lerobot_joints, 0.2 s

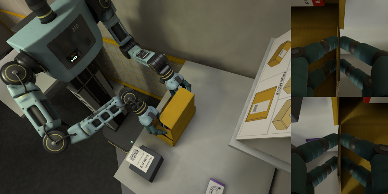R joints 45 28 -68 103 16 -82 -19, 544 -87 152, 62 -5 -79, 9 100 0, 0, tips 19 -6 127, 19 6 128, -19 6 129, -19 -6 128. L joints 13 2 -21 103 -4 -78 -74, 563 112 151, 61 -5 -79, 9 100 1, 0, tips 18 5 128, 19 -7 129, -19 -9 130, -19 3 129. Torso joints 797. Base. Camera 757 -277 854, -44 36 -82, 83 52 -22
{"right_j1.pos": 45.3, "right_j2.pos": 28.1, "right_j3.pos": -68.3, "right_j4.pos": 102.9, "right_j5.pos": 15.7, "right_j6.pos": -82.4, "right_j7.pos": -19.2, "right_grip.pos": 0, "right_thumb_x.pos": 18.5, "right_thumb_y.pos": -6.5, "right_thumb_z.pos": 127.3, "right_index_x.pos": 18.6, "right_index_y.pos": 6.0, "right_index_z.pos": 128.0, "right_middle_x.pos": -18.6, "right_middle_y.pos": 6.4, "right_middle_z.pos": 128.6, "right_ring_x.pos": -18.6, "right_ring_y.pos": -5.9, "right_ring_z.pos": 128.0, "left_j1.pos": 13.3, "left_j2.pos": 1.7, "left_j3.pos": -21.1, "left_j4.pos": 103.0, "left_j5.pos": -4.3, "left_j6.pos": -78.3, "left_j7.pos": -73.7, "left_grip.pos": 0, "left_thumb_x.pos": 18.5, "left_thumb_y.pos": 5.2, "left_thumb_z.pos": 127.9, "left_index_x.pos": 18.6, "left_index_y.pos": -7.1, "left_index_z.pos": 129.1, "left_middle_x.pos": -18.6, "left_middle_y.pos": -8.9, "left_middle_z.pos": 129.6, "left_ring_x.pos": -18.6, "left_ring_y.pos": 3.3, "left_ring_z.pos": 129.5, "t1.pos": 796.7, "forward.pos": 0.0, "left.pos": 0.0, "turn_left.pos": 0.0}

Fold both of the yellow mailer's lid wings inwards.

{"right_j1.pos": 43.5, "right_j2.pos": 26.1, "right_j3.pos": -71.2, "right_j4.pos": 103.4, "right_j5.pos": 6.8, "right_j6.pos": -84.9, "right_j7.pos": -11.5, "right_grip.pos": 0, "right_thumb_x.pos": 18.5, "right_thumb_y.pos": 13.1, "right_thumb_z.pos": 115.6, "right_index_x.pos": 18.6, "right_index_y.pos": -26.8, "right_index_z.pos": 102.2, "right_middle_x.pos": -18.6, "right_middle_y.pos": -28.0, "right_middle_z.pos": 101.3, "right_ring_x.pos": -18.6, "right_ring_y.pos": 28.4, "right_ring_z.pos": 100.6, "left_j1.pos": 8.2, "left_j2.pos": 1.6, "left_j3.pos": -23.4, "left_j4.pos": 105.8, "left_j5.pos": -11.5, "left_j6.pos": -72.3, "left_j7.pos": -67.1, "left_grip.pos": 0, "left_thumb_x.pos": 18.5, "left_thumb_y.pos": -16.3, "left_thumb_z.pos": 114.2, "left_index_x.pos": 18.6, "left_index_y.pos": 28.0, "left_index_z.pos": 101.1, "left_middle_x.pos": -18.6, "left_middle_y.pos": 27.6, "left_middle_z.pos": 101.3, "left_ring_x.pos": -18.6, "left_ring_y.pos": -33.6, "left_ring_z.pos": 95.7, "t1.pos": 796.6, "forward.pos": -0.2, "left.pos": -0.1, "turn_left.pos": 0.0}
